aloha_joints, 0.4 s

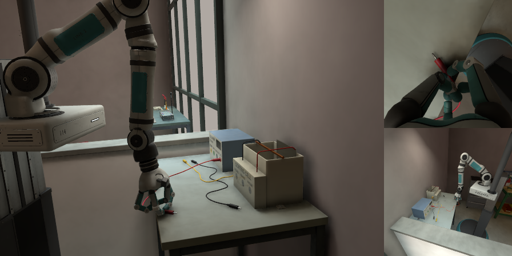R joints -22 49 137 -155 19 13, 385 97 1, 23 -5 -97, -94 25 -24, 39, tips 0 28 100, 9 -3 134, 16 22 108, -16 22 108, -9 -3 134. Torso joints 843. Base. Camera 649 -776 464, -17 96 -20, 99 16 -5
[-0.387, 0.855, 2.393, -2.713, 0.333, 0.224, 0.24, 0.000, 0.028, 0.100, 0.009, -0.003, 0.134, 0.016, 0.022, 0.108, -0.016, 0.022, 0.108, -0.009, -0.003, 0.134, 0.843, 0.000, 0.000, 0.000]

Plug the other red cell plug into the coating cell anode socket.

[-0.389, 0.802, 2.421, -2.697, 0.336, 0.201, 0.24, 0.000, 0.028, 0.100, 0.005, -0.001, 0.132, 0.016, 0.022, 0.108, -0.016, 0.022, 0.108, -0.005, -0.001, 0.132, 0.843, 0.000, 0.000, 0.000]
